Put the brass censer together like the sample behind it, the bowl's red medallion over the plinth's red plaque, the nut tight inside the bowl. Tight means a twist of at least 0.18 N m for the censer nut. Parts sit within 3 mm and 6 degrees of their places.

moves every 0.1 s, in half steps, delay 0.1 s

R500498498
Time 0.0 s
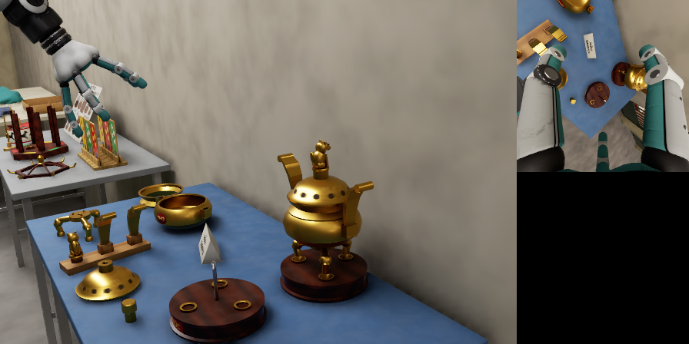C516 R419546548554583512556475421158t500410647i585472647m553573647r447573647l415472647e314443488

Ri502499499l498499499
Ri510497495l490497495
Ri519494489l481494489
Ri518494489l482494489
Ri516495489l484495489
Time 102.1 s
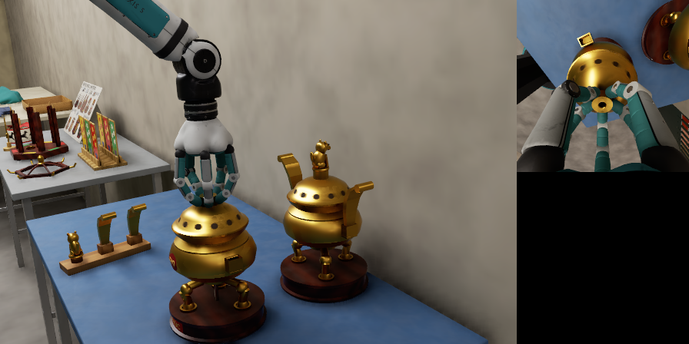C516 R472584497500600499567499426025t500479645i520493646m512516645r487517646l479494646e398460462

R498480498t500500499m500500499r500500499l500500499
R496466500500500498500t500500499i500500499r500500499l500500499
R491454509504500494500t500497499i503499499m501503499r499502499l498499499
R482452523509502489500t500491501i508497500m505508501r496507500l492497500
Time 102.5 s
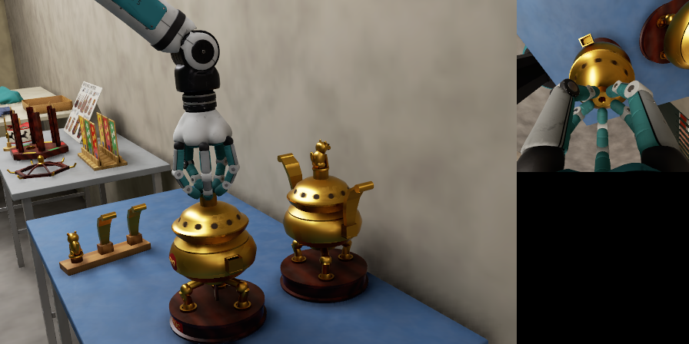C516 R471579498502600499567498426027t500478644i521493645m512516645r486518646l478493646e396458461

R465462546519508481500t500488502i511496502m508511502r494510501l489496501
R452476565528518476500
R449490572536528475500i506498501
R453500571543538477500r498502500
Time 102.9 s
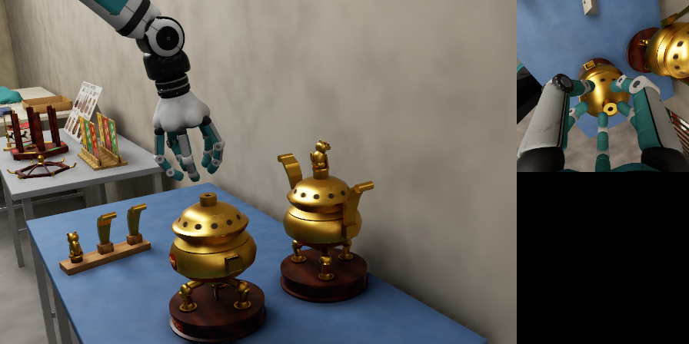C516 R464572510517597514560501420050t500466646i531490647m519526647r481527646l468490647e385451458

R451506571543544485500m501501500r499501500
R449510576542546493500
R447512582539546507500
R446514586535546520500
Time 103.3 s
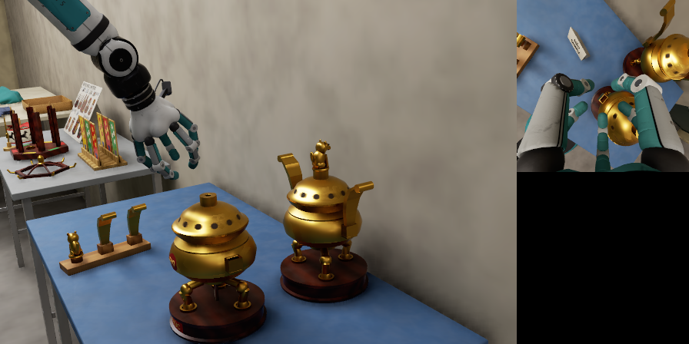C516 R454574528534588534531524408053t500465646i533489647m520528647r480528646l467489647e376448458

R446518586532546528500
R448522584528546534500
R449526580525544538500
R453532573519542543500
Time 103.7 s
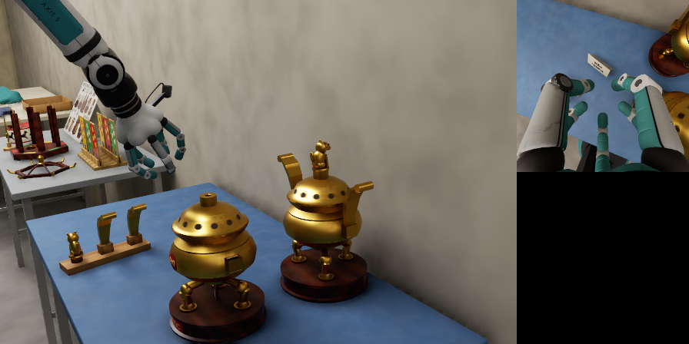C516 R441580549527586543485548414053t500465646i533489647m521528647r480528646l467489647e377452468

R460536563513538547500
R466538554509534551500
R469538546508532554500
R473540542504528556500
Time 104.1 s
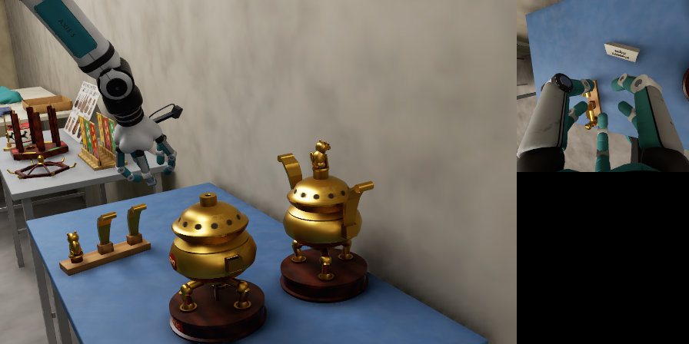C516 R433587560509589544449542425053t500465646i533489647m521528647r480528646l467489647e382457476

R475544540502524558500
R475550540500522558500
R473560540500518552500
R471566540499510542500
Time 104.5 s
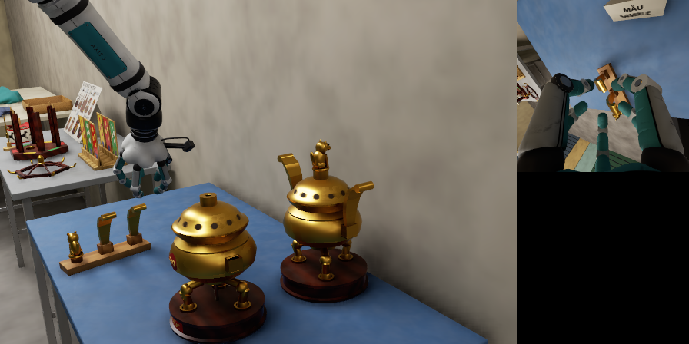C516 R426598570479587545424514437053t500465646i533489647m521528647r480528646l467489647e392468486

R476554530498504526500
R483534517499500510500
R490514507
hold
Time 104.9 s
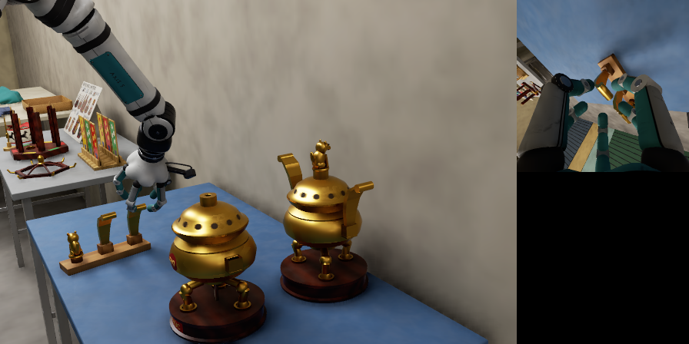C516 R422609576466583544421500439053t500465646i533489647m521528647r480528646l467489647e398481495

hold
R496506500
R490514507
R485524513500498502500
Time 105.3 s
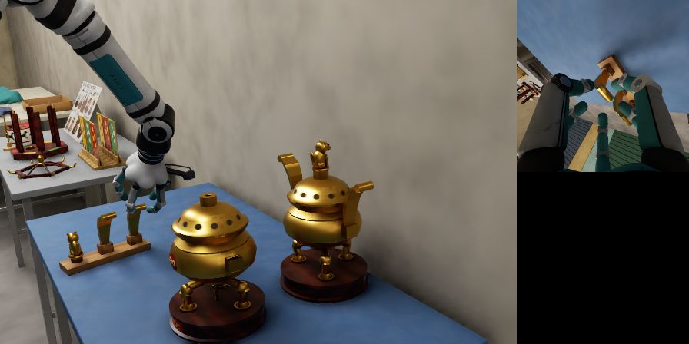C516 R421610577466583545421500439053t500465646i533489647m521528647r480528646l467489647e399482495

R483530519
R481530521
R479526521
R481520519
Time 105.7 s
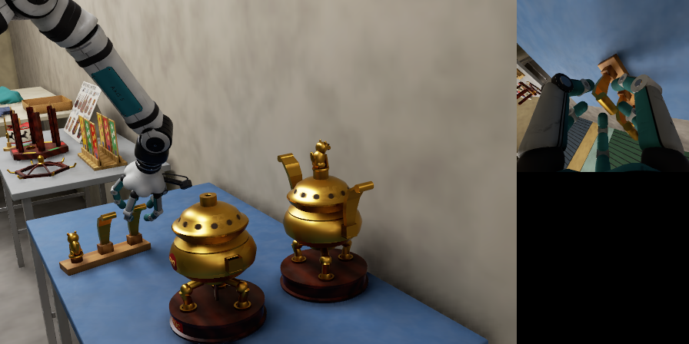C516 R417617582465583544421499438053t500465646i533489647m521528647r480528646l467489647e398488501

R485514513
R492506505
hold
hold
